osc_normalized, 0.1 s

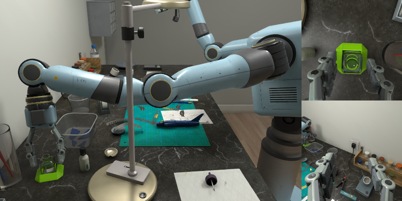R 671 -5 373, 38 90 -23, 92 -38 6, 59. L 483 751 35, -27 21 -94, 65 76 -1, 54. Camera -37 1030 437, 52 -75 -40, -82 -57 0

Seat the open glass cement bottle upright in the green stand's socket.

[0.000, 0.000, 0.000, 0.000, 0.000, 0.000, -0.14, 0.006, -0.004, 0.038, 0.000, 0.000, 0.000, -0.03]
